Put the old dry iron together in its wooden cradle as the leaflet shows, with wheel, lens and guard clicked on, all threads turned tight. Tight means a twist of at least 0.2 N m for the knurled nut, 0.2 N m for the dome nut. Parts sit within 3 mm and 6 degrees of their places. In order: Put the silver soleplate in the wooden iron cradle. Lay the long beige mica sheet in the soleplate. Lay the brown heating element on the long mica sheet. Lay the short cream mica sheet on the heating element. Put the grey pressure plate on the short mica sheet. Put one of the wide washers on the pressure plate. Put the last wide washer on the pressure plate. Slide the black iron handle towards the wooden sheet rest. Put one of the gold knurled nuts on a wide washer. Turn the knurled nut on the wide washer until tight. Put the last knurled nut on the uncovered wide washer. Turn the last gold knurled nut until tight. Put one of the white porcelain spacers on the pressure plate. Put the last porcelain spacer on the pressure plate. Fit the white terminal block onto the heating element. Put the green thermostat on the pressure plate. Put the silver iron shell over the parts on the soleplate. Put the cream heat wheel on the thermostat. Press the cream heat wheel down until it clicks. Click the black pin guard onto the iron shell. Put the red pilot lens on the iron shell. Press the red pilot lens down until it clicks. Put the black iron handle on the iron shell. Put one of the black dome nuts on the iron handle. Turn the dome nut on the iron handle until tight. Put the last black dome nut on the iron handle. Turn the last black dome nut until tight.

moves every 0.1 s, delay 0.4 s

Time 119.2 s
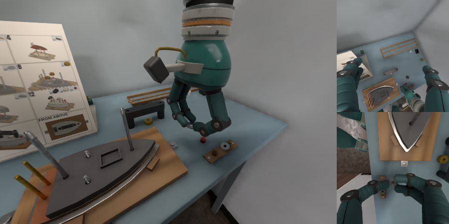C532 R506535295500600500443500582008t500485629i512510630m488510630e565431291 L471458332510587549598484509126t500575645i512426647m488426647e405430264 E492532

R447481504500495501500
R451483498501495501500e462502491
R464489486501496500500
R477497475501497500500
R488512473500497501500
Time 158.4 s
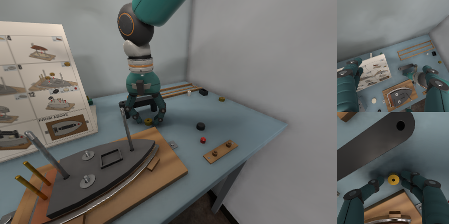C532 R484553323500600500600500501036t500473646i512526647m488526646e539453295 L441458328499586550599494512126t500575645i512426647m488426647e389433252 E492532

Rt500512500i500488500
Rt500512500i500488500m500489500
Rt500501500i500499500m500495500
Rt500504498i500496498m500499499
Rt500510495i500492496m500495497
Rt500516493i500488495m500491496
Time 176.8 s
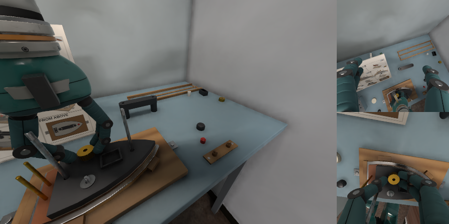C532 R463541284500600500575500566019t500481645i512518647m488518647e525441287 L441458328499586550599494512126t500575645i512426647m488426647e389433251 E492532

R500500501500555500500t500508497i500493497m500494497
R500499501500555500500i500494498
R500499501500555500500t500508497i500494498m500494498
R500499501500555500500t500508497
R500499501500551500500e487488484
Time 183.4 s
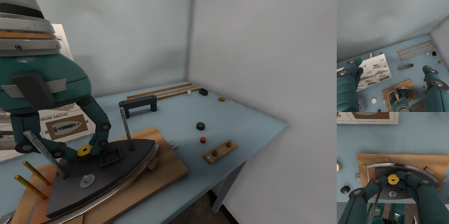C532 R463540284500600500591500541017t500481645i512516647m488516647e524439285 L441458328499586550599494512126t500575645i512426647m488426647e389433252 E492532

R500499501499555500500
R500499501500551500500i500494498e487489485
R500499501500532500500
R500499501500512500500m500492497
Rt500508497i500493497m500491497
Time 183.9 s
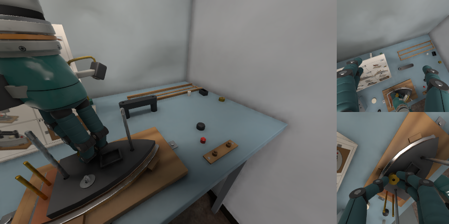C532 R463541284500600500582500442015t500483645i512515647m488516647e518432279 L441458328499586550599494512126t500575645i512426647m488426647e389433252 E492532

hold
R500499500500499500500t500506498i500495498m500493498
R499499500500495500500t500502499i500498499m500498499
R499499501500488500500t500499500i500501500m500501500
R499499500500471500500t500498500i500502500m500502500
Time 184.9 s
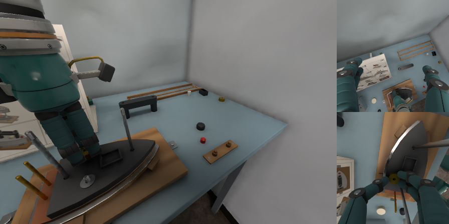C532 R463540284500600500583500444019t500482645i512518647m488518647e519433280 L441458328499586550599494512126t500575645i512426647m488426647e389433252 E492532

R500500498500445500500
R501501499500449500500t500499501
R501500500500468501500
Rm500500499
hold
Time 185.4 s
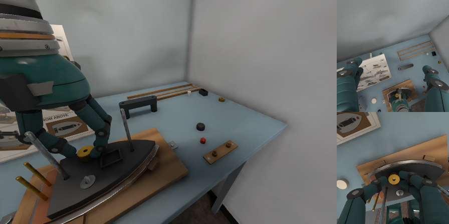C532 R463541284500600500590500544024t500479645i512521647m488521647e524440286 L441458328499586550599494512126t500575645i512426647m488426647e389433251 E492532

hold
Rt500505500i500495500m500495500
R500501500500501499500t500506500i500494500
R500501500500504499500t500506500
R500500500500511500500t500506500i500494500m500495500
R500500500500528500500t500502499i500499499m500499499e494491494
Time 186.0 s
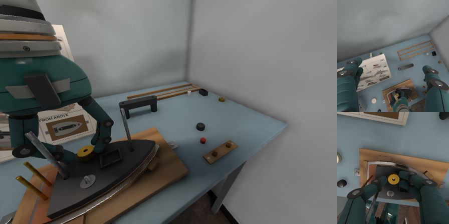C532 R463541284499600500574501567025t500478646i512521647m488521646e526442287 L441458328499586550599494512126t500575645i512426647m488426647e389433251 E492532

R500500501500545500500t500505497i500496498m500496498
R499500501500553500500t500510496i500493497m500494498
R500499501500555500500t500512495i500491497m500492497
R500499501500556500500
R501499501500555500500i500491497e488486486
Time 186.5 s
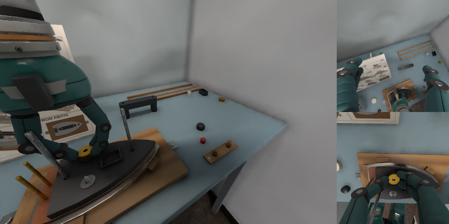C532 R463541284500600500591500541016t500483646i512516647m488517647e523439285 L441458328499586550599494512126t500575645i512426647m488426647e389433252 E492532

R501499501500555500500
R501499501500551499500
R500499501500532500500
R500499501500511500500
hold
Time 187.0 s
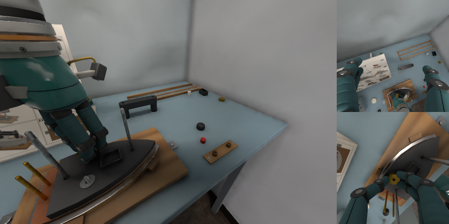C532 R463541284500600500582500443014t500484645i512515647m488516646e518432279 L441458328499586550599494512126t500575645i512426647m488426647e389433251 E492532

hold
R500499500500496500500t500508497i500493498m500494498
R500499500500489500500t500503499i500498499m500498499
R500499500500472500500t500499500i500501500m500501500
R500500499500454500500t500498500i500502500m500502500
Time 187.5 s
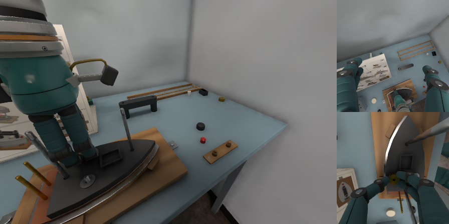C532 R463541284500600500554500416014t500485645i512516647m488516646e516431277 L441458328499586550599494512126t500575645i512426647m488426647e389433252 E492532

R500500499500447500500t500497500i500503500m500503500
R500500499500446500500t500496500i500503500m500504500
R500500499500445500500e509511510
R500500498500445500500m500501500
R500500498500445500500t500499500
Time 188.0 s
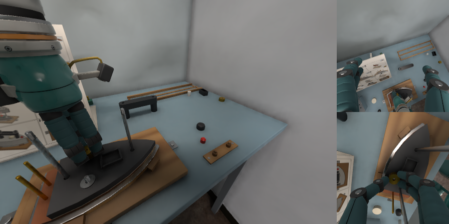C532 R463541284500600500588500453018t500482646i512518647m488518646e520435282 L441458328499586550599494512126t500575645i512426647m488426647e389433251 E492532

R501501499500449500500t500499500
R500500500500468500500
R500500500
hold
R500500500500500500500
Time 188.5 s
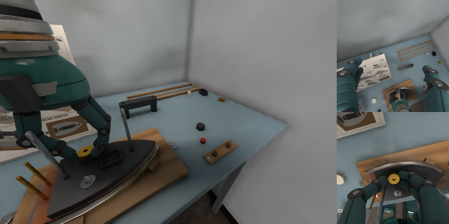C532 R463541284500600500586500551024t500479646i512521647m488521646e525442287 L441458328499586550599494512126t500575645i512426647m488426647e389433251 E492532

hold
hold
Rt500505499i500494499m500496500
R500500500500501501500t500506499
R500500500500504501500t500505500i500494499m500496500
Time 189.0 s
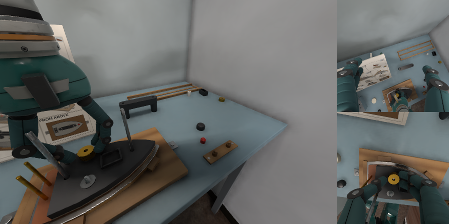C532 R463541284500600500574500567025t500478646i512521647m488521646e526442287 L441458328499586550599494512126t500575645i512426647m488426647e389433251 E492532

R500500500500511500500t500502500i500499500m500495500
R500500500500528499500t500499500e493492494
R499500500500545500500t500502499i500498499m500499499
R499500501500553500500t500507498i500495499m500497499
R500500501500555500500t500510496i500492497m500494497e490487489
R500500501500555500500t500509497i500493498m500494498
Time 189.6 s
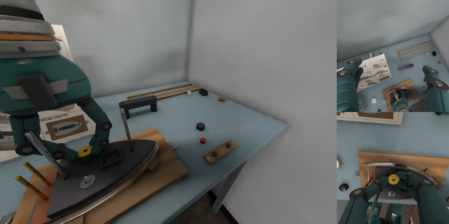C532 R463541284500600500587500549018t500482646i512517647m488516647e525441286 L441458328499586550599494512126t500575645i512426647m488426647e389433251 E492532

R500500501500555500500i500493497
R500500501500555500500m500494498
R500500501500551500500t500506498i500494498m500495498
R500499501500532500500
R500499500500512500500
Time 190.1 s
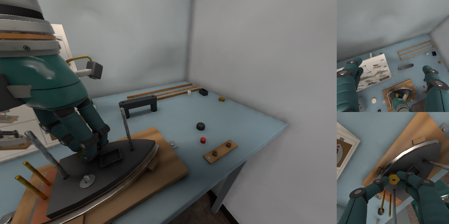C532 R463541284500600500587500451015t500484645i512516647m488516646e519434281 L441458328499586550599494512126t500575645i512426647m488426647e389433252 E492532

R500500500
hold
R500500500500498500500t500505498i500494498
R500500500500495500500t500502500i500498500m500498500
R500500500500489500500t500499500i500501500m500501500
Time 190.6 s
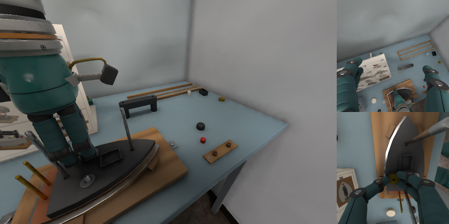C532 R463541284500600500553500415016t500484645i512517647m488516646e517431277 L441458328499586550599494512126t500575645i512426647m488426647e389433252 E492532

R499500500500472500500t500498500i500502500m500502500e505505506
R499500500500454500500t500497500i500503500m500504500
R500500500500447500500t500497500m500503500
R501500499500445500500
R500500499500445500500e509511510
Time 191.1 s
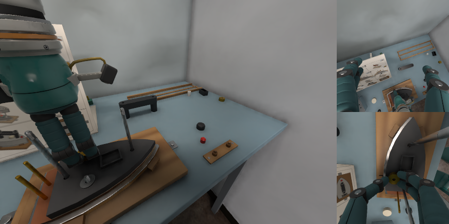C532 R463541284500600500571500429018t500482645i512518647m488517646e518432279 L441458328499586550599494512126t500575645i512426647m488426647e389433252 E492532

R500500499500445500500t500499500
R500500498500446500500t500499500
R500501499500449500500
R500500500500468500500
R500500500500489500500
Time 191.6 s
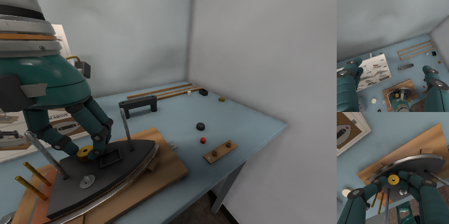C532 R463541284500600500597500524024t500479645i512520647m488520646e524439285 L441458328499586550599494512126t500575645i512426647m488426647e389433251 E492532

hold
hold
Rt500504500i500495499m500496500
R500500500500501500500t500505500i500494499m500495500
R500500500500504500500i500494500
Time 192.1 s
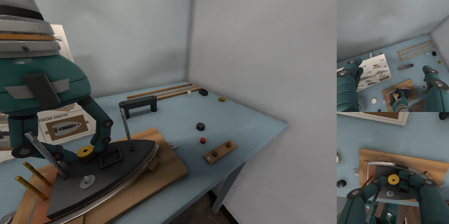C532 R463541284500600500574500567024t500479645i512520647m488520646e526443288 L441458328499586550599494512126t500575645i512426647m488426647e389433251 E492532

R500500500500511500500t500505500i500495500m500495500
R500500500500528500500t500502499i500499499m500498499e494492495
R500500500500545500500t500506497i500496498m500495498
R500500500500553500500t500509496i500494497m500493497
R500500501500555500500t500507497i500495498m500495498
R500500501500555500500i500494498m500495498e489487487
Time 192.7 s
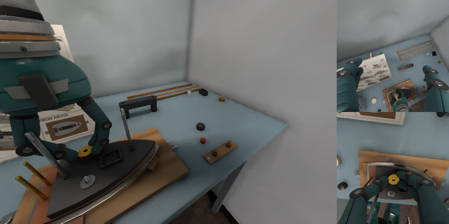C532 R463541284500600500583500556016t500483646i512516647m488517647e525441287 L441458328499586550599494512126t500575645i512426647m488426647e389433252 E492532

R500499501500555500500
R500499501500556500500t500507498
R500500501499551500500
R500499501500532500500m500494498
hold
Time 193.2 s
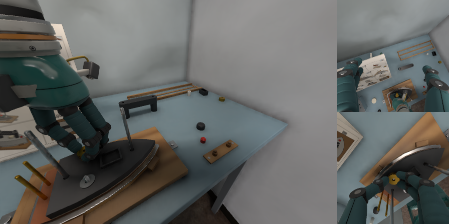C532 R463541284500600500592500461015t500484645i512515646m488516646e520434281 L441458328499586550599494512126t500575645i512426647m488426647e389432251 E492532

Ri500493498m500493498
Rt500507497
Rt500506498i500495498m500495498
R500500500500496500500t500502499i500498499m500498499
R499500500500489500500t500499500i500501500m500501500
